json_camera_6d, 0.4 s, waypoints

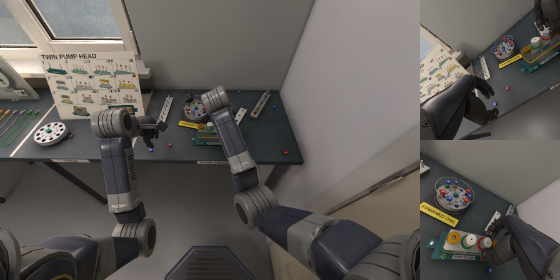R 43 -68 715, 0 62 79, 36 -74 58, 29, tips 15 25 124, 24 69 125, 6 69 125, -10 40 66, -21 40 59. L -210 1 637, 0 62 78, -1 78 -62, 29, tips 15 -25 124, 24 -69 125, 6 -69 126, -10 -40 66, -22 -39 60. Base. Head 0 52. Camera 636, 0 -61 -79
{"right": {"position": [0.043, -0.068, 0.715], "rotation": [-0.934, -0.281, 0.218, 0.356, -0.735, 0.577], "gripper": 0.029, "thumb": [0.015, 0.025, 0.124], "index": [0.024, 0.069, 0.125], "middle": [0.006, 0.069, 0.125], "ring": [-0.010, 0.040, 0.066], "little": [-0.021, 0.040, 0.059]}, "left": {"position": [-0.210, 0.001, 0.637], "rotation": [1.000, 0.006, -0.002, -0.006, 0.784, -0.620], "gripper": 0.029, "thumb": [0.015, -0.025, 0.124], "index": [0.024, -0.069, 0.125], "middle": [0.006, -0.069, 0.126], "ring": [-0.010, -0.040, 0.066], "little": [-0.022, -0.039, 0.060]}, "base": [0.000, 0.000, 0.000], "head": [0.001, 0.907]}

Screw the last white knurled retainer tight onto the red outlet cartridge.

{"right": {"position": [0.068, -0.078, 0.677], "rotation": [-0.953, -0.239, 0.186, 0.303, -0.750, 0.588], "gripper": 0.051, "thumb": [0.015, 0.014, 0.124], "index": [0.024, 0.079, 0.125], "middle": [0.006, 0.080, 0.125], "ring": [-0.010, 0.041, 0.065], "little": [-0.021, 0.040, 0.059]}, "left": {"position": [-0.210, 0.001, 0.637], "rotation": [1.000, 0.006, -0.001, -0.006, 0.785, -0.620], "gripper": 0.029, "thumb": [0.015, -0.024, 0.124], "index": [0.024, -0.068, 0.125], "middle": [0.006, -0.068, 0.126], "ring": [-0.010, -0.040, 0.066], "little": [-0.021, -0.039, 0.060]}, "base": [0.000, 0.000, 0.000], "head": [0.002, 0.907]}
